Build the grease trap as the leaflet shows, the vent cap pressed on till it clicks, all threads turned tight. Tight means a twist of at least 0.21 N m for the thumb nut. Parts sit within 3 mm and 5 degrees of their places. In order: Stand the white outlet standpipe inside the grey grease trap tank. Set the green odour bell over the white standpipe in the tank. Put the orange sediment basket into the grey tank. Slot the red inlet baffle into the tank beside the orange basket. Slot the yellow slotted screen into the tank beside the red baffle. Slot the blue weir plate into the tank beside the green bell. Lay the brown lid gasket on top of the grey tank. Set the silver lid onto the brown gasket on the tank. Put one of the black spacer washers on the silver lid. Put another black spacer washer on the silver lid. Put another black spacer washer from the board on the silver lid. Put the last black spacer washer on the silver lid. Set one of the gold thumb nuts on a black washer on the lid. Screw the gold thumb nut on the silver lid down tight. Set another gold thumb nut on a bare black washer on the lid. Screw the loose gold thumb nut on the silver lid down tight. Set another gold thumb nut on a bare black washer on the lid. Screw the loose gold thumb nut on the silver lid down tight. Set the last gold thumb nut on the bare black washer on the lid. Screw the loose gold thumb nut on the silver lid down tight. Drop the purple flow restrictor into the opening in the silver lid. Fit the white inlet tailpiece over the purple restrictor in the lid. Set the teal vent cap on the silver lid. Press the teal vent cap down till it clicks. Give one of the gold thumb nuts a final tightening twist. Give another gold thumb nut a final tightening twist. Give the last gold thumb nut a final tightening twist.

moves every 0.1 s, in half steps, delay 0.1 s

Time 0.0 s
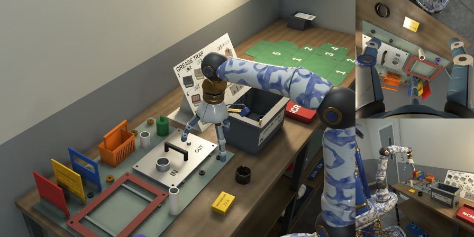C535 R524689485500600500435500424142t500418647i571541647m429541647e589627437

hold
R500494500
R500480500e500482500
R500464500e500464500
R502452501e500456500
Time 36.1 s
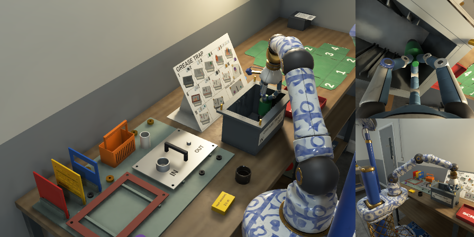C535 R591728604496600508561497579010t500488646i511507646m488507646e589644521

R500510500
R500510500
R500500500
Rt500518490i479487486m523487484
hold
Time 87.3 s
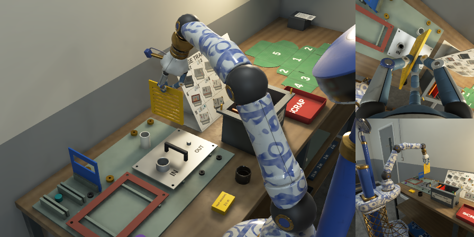C535 R490675538472594520560501580001t500488646i506504645m494504644e539620451

B500492500
B500481500
B500472500
B500471500
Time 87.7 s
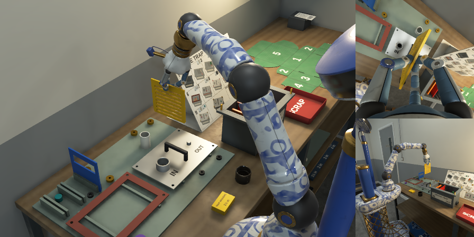C535 R493675542473594520560500580001t500488646i506504645m494504644e541620454

B500481501
hold
hold
hold
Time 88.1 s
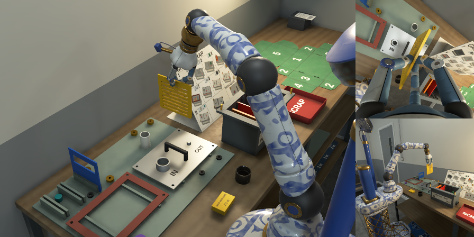C535 R497675548472594520560501580001t500488646i506504645m494504644e546620460

hold
Rt499516491i487486489
hold
hold
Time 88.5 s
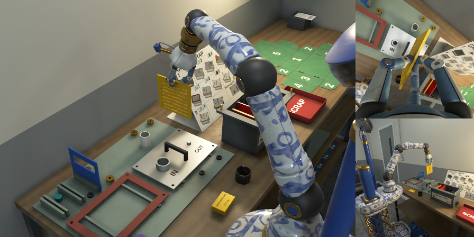C535 R496675548472594520560500580001t500488646i506504645m494504644e546620460

hold
R522500511
R549500525
R575498538
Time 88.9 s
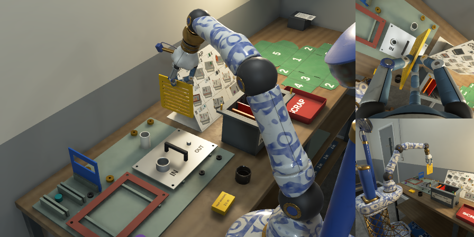C535 R499675549472594520560500580001t500488646i506503645m494504644e546620460

R591498544
R598500546
R600502550
R601502551500502500500
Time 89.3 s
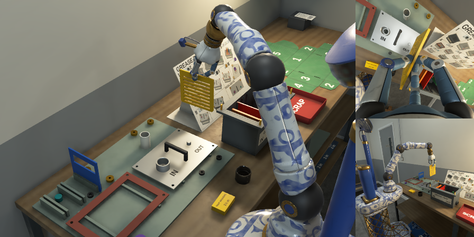C535 R519675558472594520560501580001t500488646i506503645m494504644e552620465

R600504550
R600506550500502500500
R600508550t499515491i488486489m515489488
R600510550498502501500
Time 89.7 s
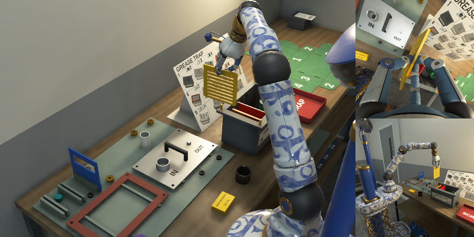C535 R541676569472594520561501579001t500488646i506503645m494504644e558623474

R602510548497502502500
R600510550
R599510548498502501500
R599510548498502501500
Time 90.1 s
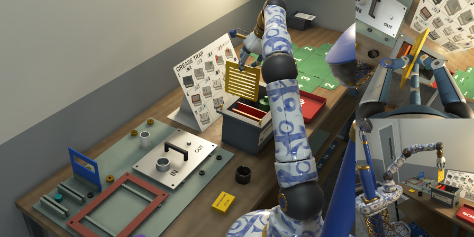C535 R563678580471594518562504579001t500488646i506503645m495504644e567631487

R592512545498502501500
R563526534
R532538522t499516491i488487490m515489488
R508526509
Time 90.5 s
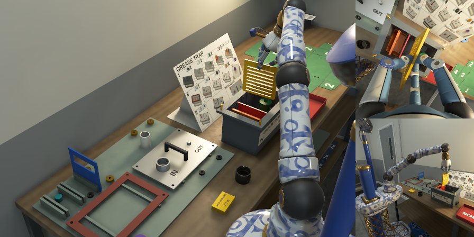C535 R580684589470594517562506578001t500488646i506503645m495504644e581646501

hold
hold
R500498500
hold
R500504500
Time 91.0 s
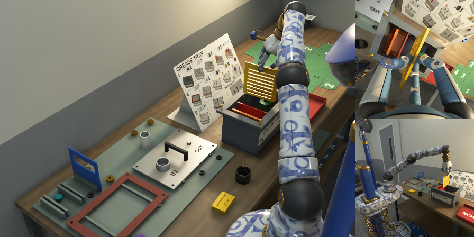C535 R580685589470594517562505578001t500488646i506503645m495504644e581646501

R500508500500502503500
R500510500t499516492m515488488
R503508500498502501500
R500508500500502500500
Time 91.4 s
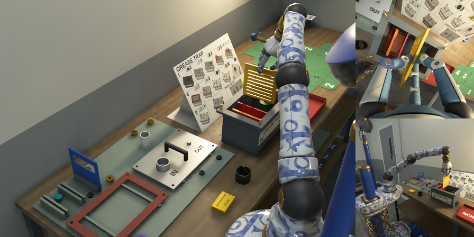C535 R580687589469594517563506577001t500488646i506503645m495504644e581646501

R500510500501504502500
R500510500
R500510500498502501500t499516491i488488491m515487488
R500510500
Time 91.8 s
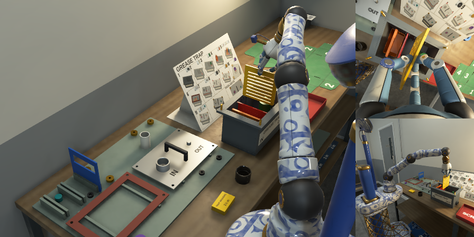C535 R580689589469593518565507576001t500488646i506503645m495504644e580644500

R500510500500502500500
R499508498
R499508498
R500510500
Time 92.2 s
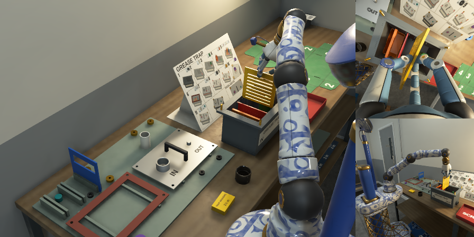C535 R580692589469593518565507575001t500488646i506503646m495504644e579644500

R501510502
R500510500
R502510499
hold
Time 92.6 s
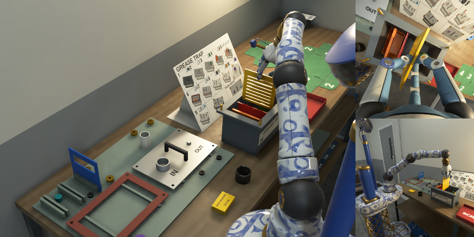C535 R580694589469593518565507575001t500488646i506503646m495504644e579644500

R500500500
hold
Rt499516491i489489491m515487486
R500502500
R500520500
R500538500
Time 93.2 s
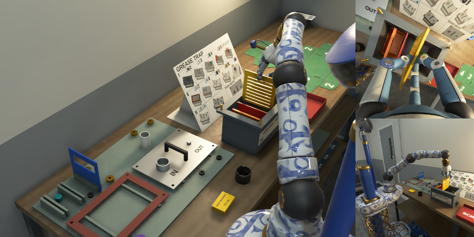C535 R580695589469593518565507575001t500488646i506503646m495503644e578644500

R499550498
R499554498e485504503
R500554500
R500554500
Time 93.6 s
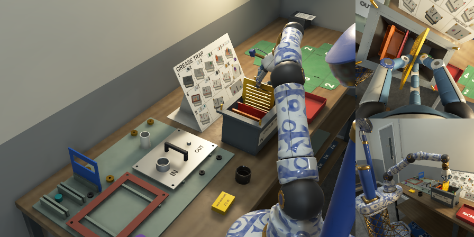C535 R580705589469593518565507575001t500488646i506503646m495503644e576644500

R500554500
R499554498
R500554500
R500550500
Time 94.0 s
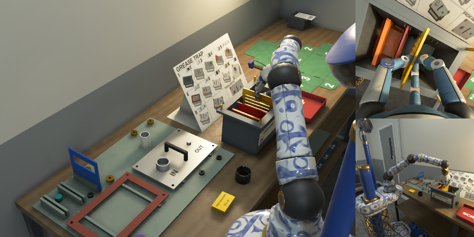C535 R580717589469593518565507575001t500488646i506503646m495503644e575646501

R500538500i489489492m514486487
R500522500
R500510500
hold
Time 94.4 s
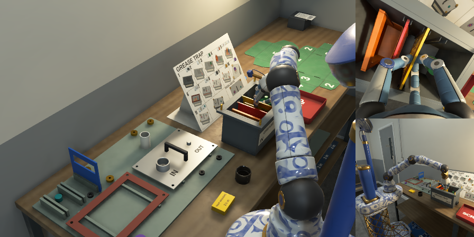C535 R580725589469593518565507575001t500488646i506503646m495503644e575648502

hold
R499498498
hold
hold
R500502500
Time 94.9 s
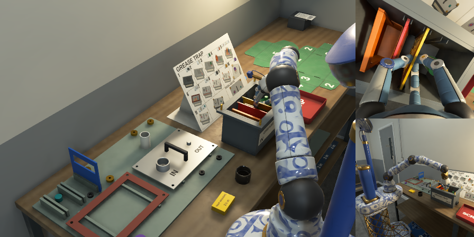C535 R580726589469593518565507575001t500488646i506502646m495503644e575648502

R500506500
R500508500
R500508500i490490492m514485486
R500506497
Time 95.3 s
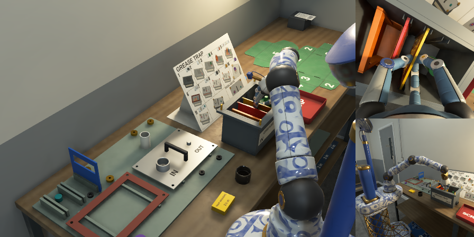C535 R580727589469593518565507575001t500487646i506502646m495503644e575649503

R500508497
R500500500
hold
hold
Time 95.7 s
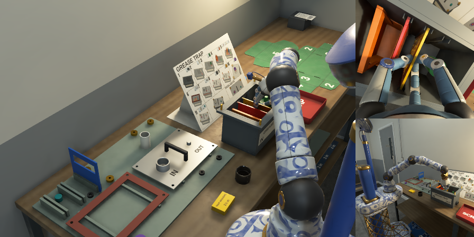C535 R580727589469593518565507575001t500487646i507502646m495503643e575649503

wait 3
Rt500511495i493494495m510491492
Rt500503499i498498499m502497498
Rt500499500i501500500m499500500
Rt500499500i501500500m499500500
Rt500498500i502500500m499500500
Rt500498500i502501500m498501500
Rt500496499i504502499m496502499
Rt500498499
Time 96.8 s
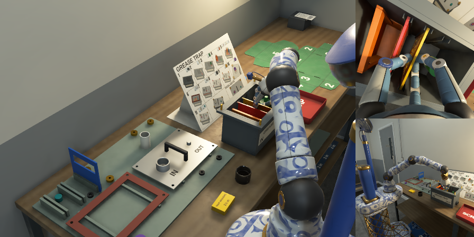C535 R580727589469593518565507575007t500484647i509504646m493505644e575649503

Rt500500499i502501500m497501500
Rt500501500i503502500m498501501
Ri503502501m497501503
Rt500500501i503502501m496502503
Ri502502501
Rm498501501
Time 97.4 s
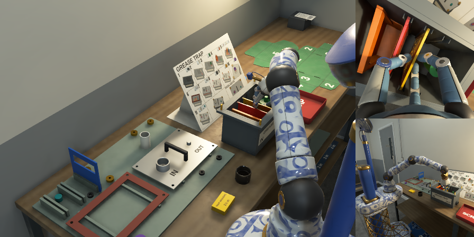C535 R580727589469593518565507575016t500483646i514507646m487508646e575649503

hold
R500492500t500497500i503502500m496502500
R500468500
R499446498
R498432497
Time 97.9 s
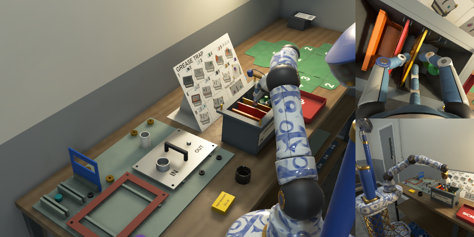C535 R580723589469593518565507575023t500480647i517510646m483510646e575648502

R487430492
R459444480
R427456465500498497500
R409468456
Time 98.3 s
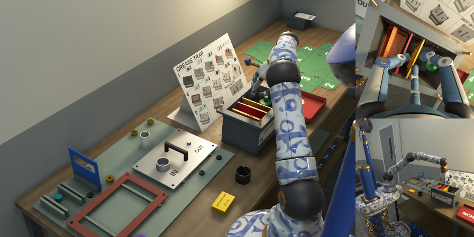C535 R574710586469593518565507575024t500480647i518510647m483510646e573642498

R404478453
R401486452
R398490452499498498500
R398494452
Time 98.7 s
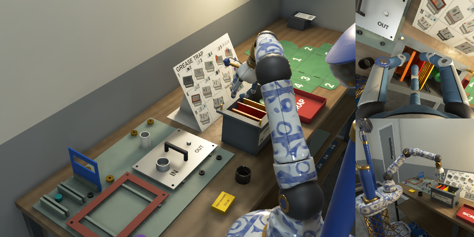C535 R553706576470594519565506576024t500480647i518510647m483510646e562631486

R400498450
R401500452500498500500
R400500450
R401500452500498497500
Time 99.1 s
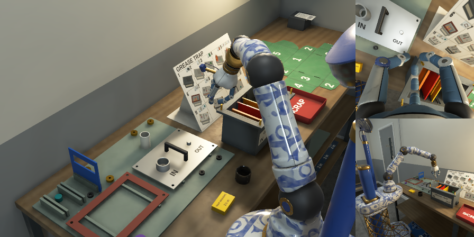C535 R531705565471594519564505577024t500480647i518510647m483510646e554626476

R401500452e459494463
R399498453
R398500452500498500500
R401500452
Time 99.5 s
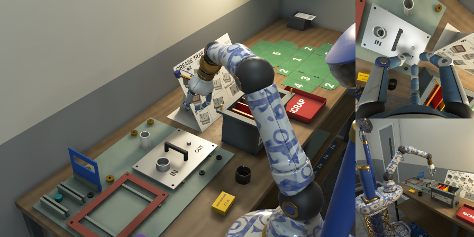C535 R509705555472594519563504577024t500480647i518510647m483510646e546624468

R401500452499498498500
R400500450
R400500450502498499500
R400500450
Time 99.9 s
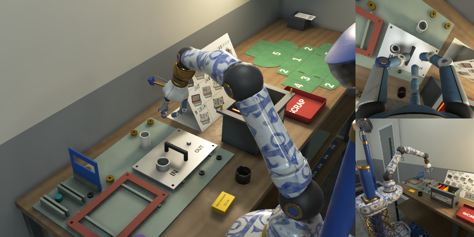C535 R487705544473595518562503578024t500480647i518510647m483510646e539625462

R401500452500498500500
R401500452500498500500
R404500453
R400498450500498500500
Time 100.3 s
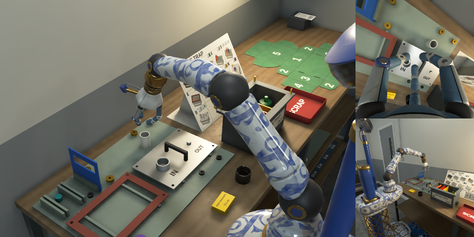C535 R466705534474595518562502579024t500480647i518510647m483510646e530628458

R401500452
R399504453502498499500
R402508454502498499500
R404514453
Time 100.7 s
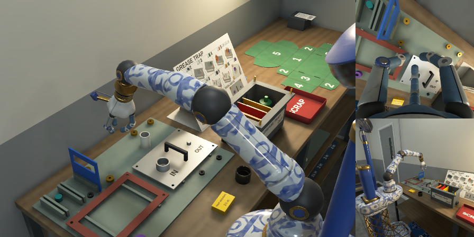C535 R444706523475595519561500580024t500480647i518510647m483510646e519637455

R404518453500498500500
R404522457
R417528465
R447538481
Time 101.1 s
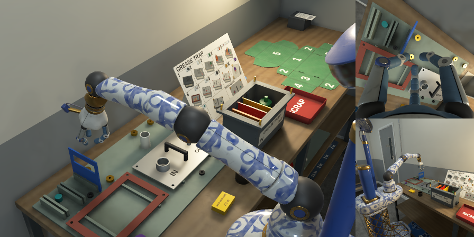C535 R423710514476595519560499580024t500480647i518510647m483510646e508652457

R475540496
R490522500
R496506501
hold
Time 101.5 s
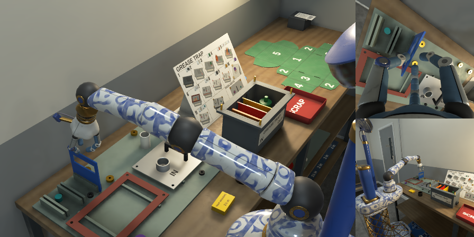C535 R418717512475595519560500580024t500480647i518510647m483510646e504663459

hold
R500514503500498500500
R498530504
R498536504
R498532501
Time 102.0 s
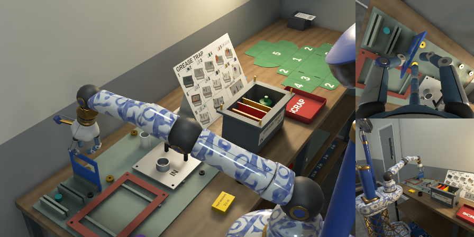C535 R418720513475595518559500581024t500480647i518510647m483510646e503664459

R500526500
R500520500
R501512502
hold
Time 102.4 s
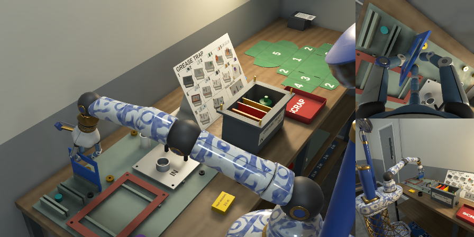C535 R418726513475595518559500581024t500480647i518510647m483510646e503665459

hold
R502500499
hold
hold
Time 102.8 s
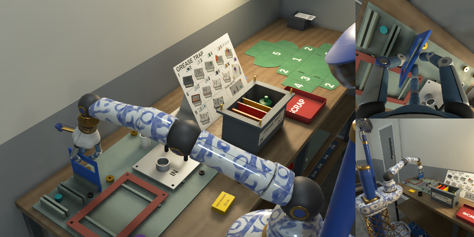C535 R418727513475595518559500581024t500480647i518510647m483510646e503665458

Rt500503500i498499500m502499500
Rt500505500i496498500m504498500
Rt500505500i496498500
Rt500505500i496498500m504497500
Rt500505500i496498500m504497500
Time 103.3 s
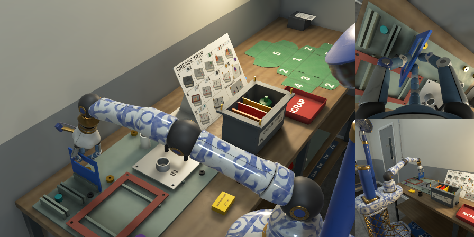C535 R418727513475595518559500581017t500484647i515508647m485509646e503664458

Rt500505500i496498500m504497500
Rt500505500i495497500m504497500
Rt500500499i495497500m500500499
Ri495496499m500500499
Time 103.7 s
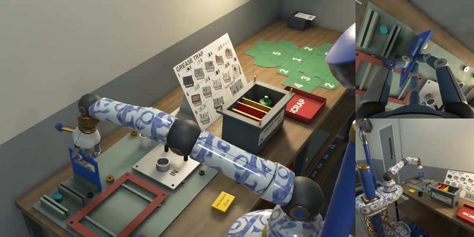C535 R418727513475595518559500581009t500489648i511507647m489507647e503664458

Rt500500499i494496499
Rt500506498i495496497m505497498
Rt500513494i489493492m512493493
Rt500518491i483489487m518489489
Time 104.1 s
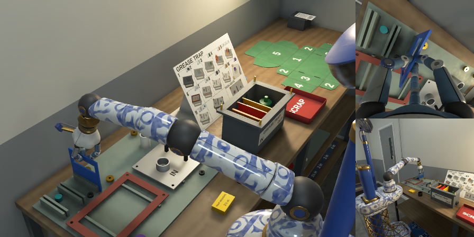C535 R418727513475595518559500581006t500487647i507505648m490506646e503664458

Rt500518490i483487486m516489489
hold
Rt500516491m514489490
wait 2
R500480500i485486487
R501462502
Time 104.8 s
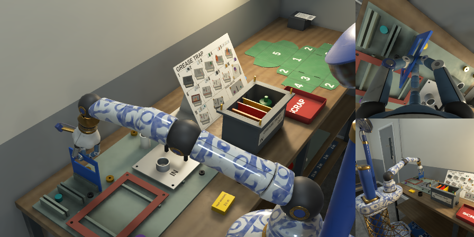C535 R418727513475595518559500581001t500490646i505505646m493505645e503664458

R508450504
R520446508
R545442520
R568438531i486485488m513488490
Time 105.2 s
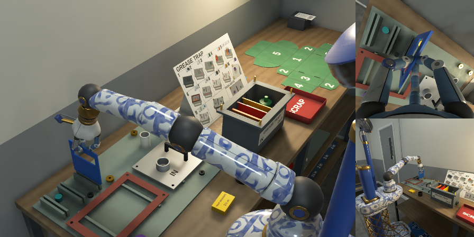C535 R420718514475595518559500581001t500490646i505505646m493505644e505661459

R581436536i483488487m515490489
R582436538e542434490
R580438537e540444494
R580438537
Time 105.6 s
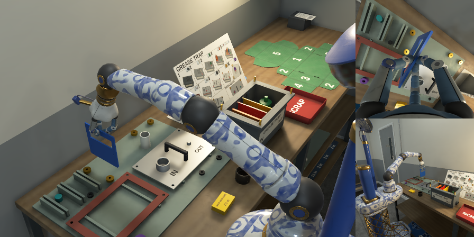C535 R436704521475595518559500581001t500490646i505505646m494505644e514644457

R582438538
R580438537
R580436537
R582438538
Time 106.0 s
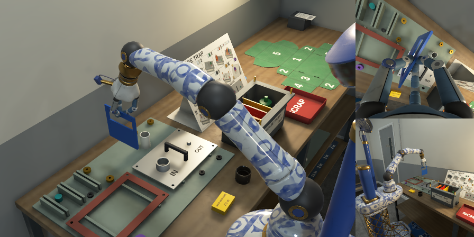C535 R453691529474595518559500581001t500490646i505505646m494505644e524633457

R583442539
R585446538
R589460540
R594472544
